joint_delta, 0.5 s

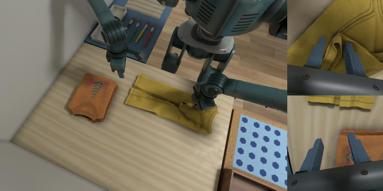R joints 102 74 -109 127 -91 83 -57, 348 -299 142, 0 0 -100, 94 34 0, 44. L joints 89 23 -115 118 -103 69 40, 321 61 35, -1 1 -100, 84 54 0, 34. Torso joints 398. Base. Camera 628 -90 684, -35 -13 -93, -39 92 1

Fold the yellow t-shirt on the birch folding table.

R498500499500498498500500 L495495487493490487503500 T502 B500500500
